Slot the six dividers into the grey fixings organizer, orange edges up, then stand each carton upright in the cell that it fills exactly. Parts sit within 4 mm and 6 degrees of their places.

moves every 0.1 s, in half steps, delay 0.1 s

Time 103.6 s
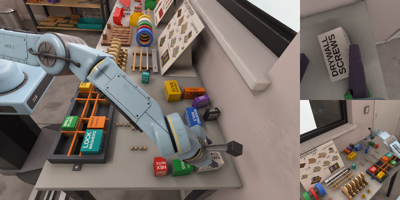C546 R550608295572569498497500400058e447553340

R500534500
R500532502
R501524504
hold
hold
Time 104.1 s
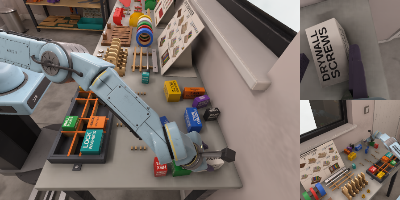C546 R550616296572569498498500400058e447558339

R500500500500500500468
hold
hold
hold
hold
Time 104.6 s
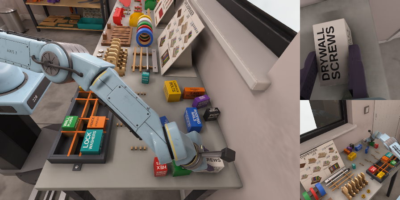C546 R550616296572569498498500400040e447558339

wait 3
R500490500
R500474500
R500446502
R498426501
R483420504500492500500
